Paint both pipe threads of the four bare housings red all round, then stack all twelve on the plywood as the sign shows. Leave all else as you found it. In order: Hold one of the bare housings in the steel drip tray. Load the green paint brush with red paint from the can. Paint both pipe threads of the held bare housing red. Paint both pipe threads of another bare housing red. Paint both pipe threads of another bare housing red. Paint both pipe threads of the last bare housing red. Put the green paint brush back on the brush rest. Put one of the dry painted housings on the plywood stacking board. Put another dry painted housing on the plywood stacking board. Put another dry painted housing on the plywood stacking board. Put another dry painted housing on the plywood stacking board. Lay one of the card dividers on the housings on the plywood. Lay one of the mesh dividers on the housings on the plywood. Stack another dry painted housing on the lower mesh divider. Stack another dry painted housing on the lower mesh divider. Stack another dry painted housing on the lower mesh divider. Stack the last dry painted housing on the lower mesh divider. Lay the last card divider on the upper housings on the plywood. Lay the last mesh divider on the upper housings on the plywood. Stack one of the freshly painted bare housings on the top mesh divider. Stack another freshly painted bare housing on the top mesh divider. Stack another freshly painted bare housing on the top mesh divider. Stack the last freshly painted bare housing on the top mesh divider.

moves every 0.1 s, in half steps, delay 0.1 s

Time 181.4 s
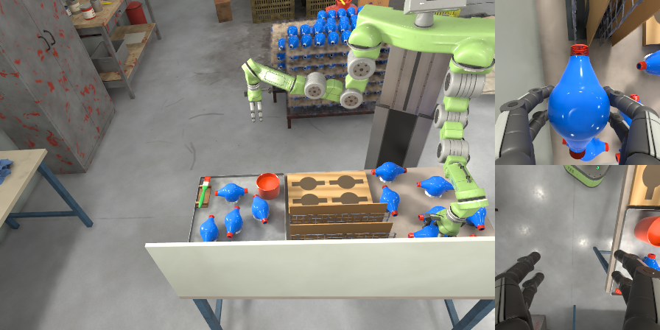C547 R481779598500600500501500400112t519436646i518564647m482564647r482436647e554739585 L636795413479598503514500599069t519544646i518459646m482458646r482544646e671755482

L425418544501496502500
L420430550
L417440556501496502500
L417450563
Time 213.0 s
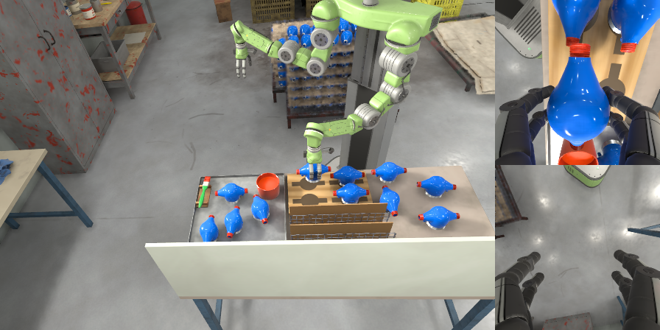C547 R465779702500600500473500404112t519436646i518564647m482564647r482436647e531739669 L542819524500600501497501400069t519543646i518459646m482458646r482544646e609771559

L488526514
L498512504
L501500502
hold
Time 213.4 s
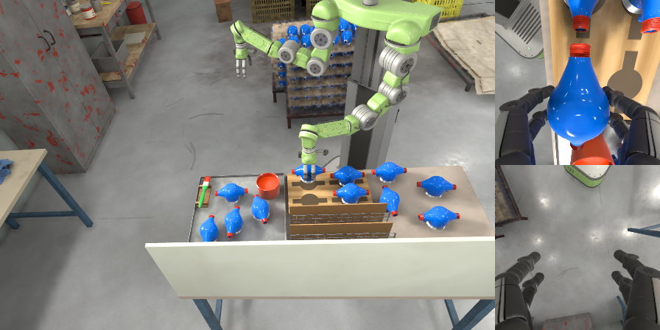C547 R465779702500600500473500404112t519436646i518564647m482564647r482436647e531739669 L539824528500600501495501400069t519543646i518459646m482458646r482544646e609773559

Le497480500
Li501552480m501552480r501445480e500484500
Li501552480m501552480r501445480
L504496499500502500500i501552480m501552480r501445480
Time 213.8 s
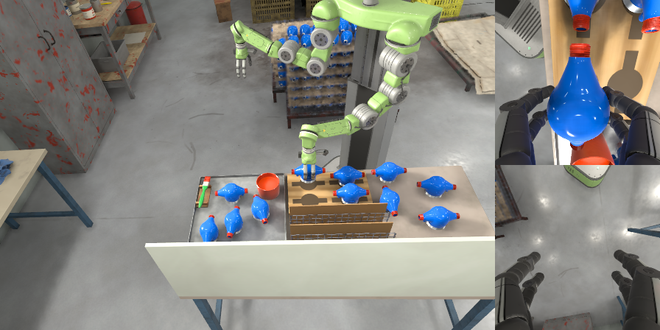C547 R465779702500600500473500404112t519436646i518564647m482564647r482436647e531739669 L539823528500600500495500400069t519543646i518459646m482458646r482544646e609771559

Li501552480m501552480r501445480
Li501552480m501552480r501445480
Li501552480m501552480r501445480
Li501552480m501552480r501445480
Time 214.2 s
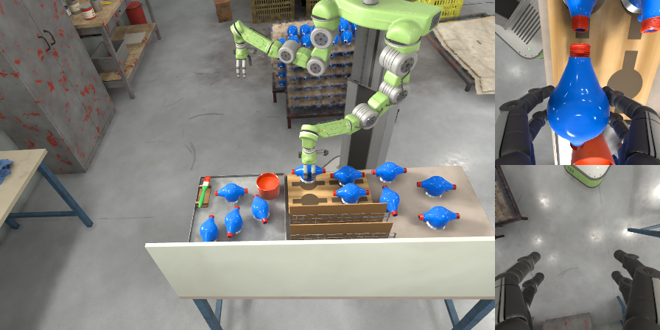C547 R465779702500600500473500404112t519436646i518564647m482564647r482436647e531739669 L539824527500600501494501400069t519543646i518459646m482458646r482544646e609771559

L503494500i501552480m501552480r501445480
Li501552480m501552480r501445480
Li501552480m501552480r501445480
Li501552480m501552480r501445480
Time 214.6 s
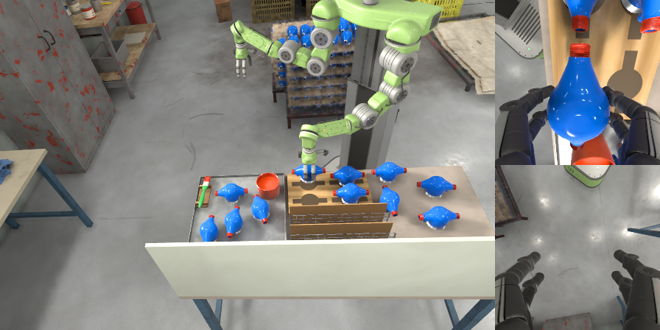C547 R465779702500600500473500404112t519436646i518564647m482564647r482436647e531739669 L539824527500600501494500400069t519543646i518459646m482458646r482544646e609771559

Li501552480m501552480r501445480
Li501552480m501552480r501445480
L504500499i501552480m501552480r501445480
L505512496500498500500i502552480m502552480r502445480
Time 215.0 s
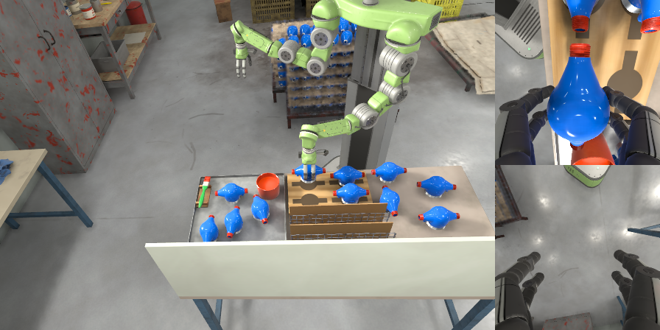C547 R465779702500600500473500404112t519436646i518564647m482564647r482436647e531739669 L539824527500600501494501400069t519543646i518459646m482458646r482544646e609771559

L505526496i502552480m502552480r502445480
L505536496i502552480m502552480r502445480
L503534498497500500500i502552480m502552480r502445480
L502524499i502552480m502552480r502445480
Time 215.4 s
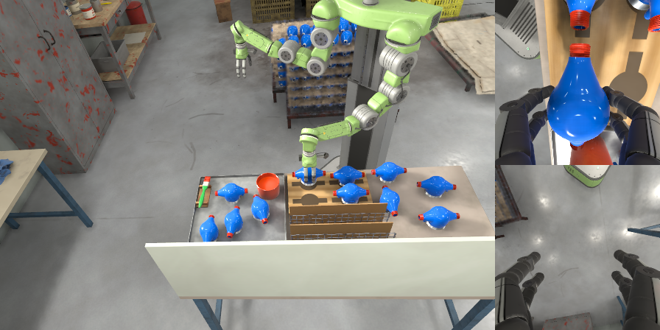C547 R465779702500600500473500404112t519436646i518564647m482564647r482436647e531739669 L540831527500600501495501400069t519543646i518459646m482458646r482544646e609773559

L503512500i502552480m502552480r502445480
Li502552480m502552480r502445480
L503496500i502552480m502552480r502445480
Li502552480m502552480r502445480
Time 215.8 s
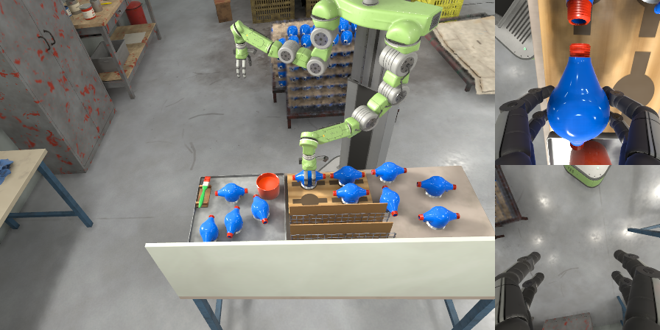C547 R465779702500600500473500404112t519436646i518564647m482564647r482436647e531739669 L540834527501600500495500400069t519543646i518459646m482458646r482544646e610774559

Li502552480m502552480r502445480
L503498500t499482497i501529494m501529494r501470494
L503496500t500501500i500500501m500500501r500500501
L503490500i500499500m500499500r500501500
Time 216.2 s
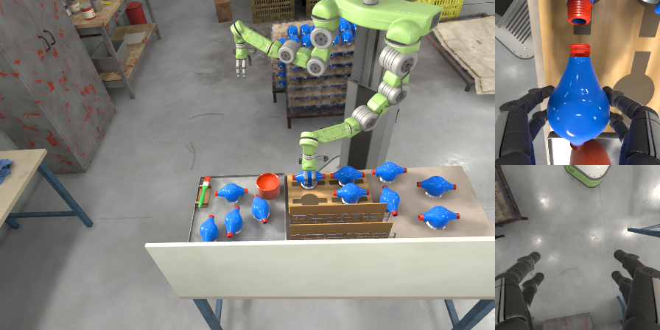C547 R465779702500600500473500404112t519436646i518564647m482564647r482436647e531739669 L539834527501600499495499400069t519544646i518459646m482458646r482544646e610774559

L503484500t500501500i500499500m500499500r500501500
L503476500t500501500i500499500m500499500r500501500
L504468499t500502500i500499500m500498500r500502500
L514458492t500508500i500491500m500491500r500508500
